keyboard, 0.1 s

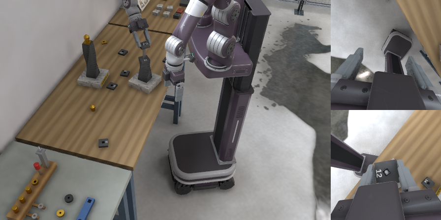R -95 948 1447, 33 74 -59, -87 0 -50, 48. L 49 902 1021, -1 100 0, -43 0 90, 94. Base. Camera 1224, 1 71 71, 100 -2 0

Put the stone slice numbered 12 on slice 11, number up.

R> f18 x9
